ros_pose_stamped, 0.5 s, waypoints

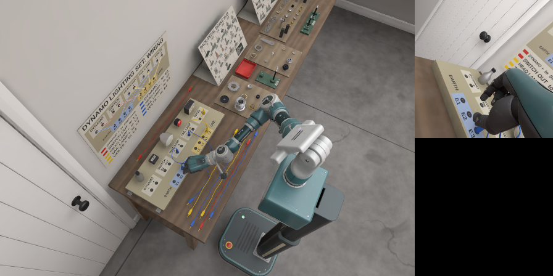R 476 15 85, 37 23 -90, 63 65 43, 12, tips 15 27 125, 15 67 126, 6 43 74, -10 40 65, -22 39 59. Base. Camera 161 444 1482, 21 -41 -89, -87 -49 2
pose: {position: {x: 0.4756, y: 0.0152, z: 0.0845}, orientation: {x: 0.377, y: 0.898, z: 0.185, w: 0.131}}
gripper: {position: 0.0124}
thumb: {thumb_x: 0.0145, thumb_y: 0.0275, thumb_z: 0.1247}
index: {index_x: 0.0148, index_y: 0.0665, index_z: 0.1258}
middle: {middle_x: 0.0061, middle_y: 0.0432, middle_z: 0.0740}
ring: {ring_x: -0.0101, ring_y: 0.0399, ring_z: 0.0654}
little: {little_x: -0.0216, little_y: 0.0388, little_z: 0.0592}
base: {forward: 0.0000, left: 0.0000, turn_left: 0.000}

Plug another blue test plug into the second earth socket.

pose: {position: {x: 0.4154, y: 0.0825, z: 0.0571}, orientation: {x: 0.588, y: 0.775, z: 0.220, w: -0.079}}
gripper: {position: 0.0122}
thumb: {thumb_x: 0.0147, thumb_y: 0.0275, thumb_z: 0.1247}
index: {index_x: 0.0146, index_y: 0.0660, index_z: 0.1257}
middle: {middle_x: 0.0060, middle_y: 0.0434, middle_z: 0.0744}
ring: {ring_x: -0.0101, ring_y: 0.0399, ring_z: 0.0657}
little: {little_x: -0.0214, little_y: 0.0388, little_z: 0.0591}
base: {forward: 0.0000, left: -0.0001, turn_left: 0.000}
